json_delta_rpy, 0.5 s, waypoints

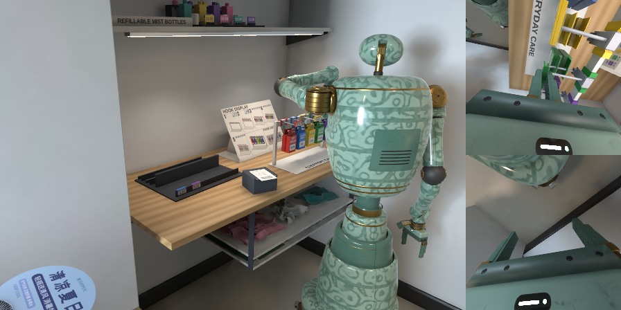R 87 -311 467, 0 0 -100, 98 18 0, 110. L 471 51 1065, 4 1 -100, 79 61 3, 9. Base. Camera -1388 732 1500, 94 -9 -33, -9 -100 1

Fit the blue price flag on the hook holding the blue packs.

{"right": {"position": {"x": 0.1, "y": 0.0, "z": 0.0}}, "left": {"position": {"x": 0.1, "y": 0.0, "z": 1.3}, "grip": 0.21}, "base": {"forward": 0.1, "left": 0.1, "turn_left": 0.0}}
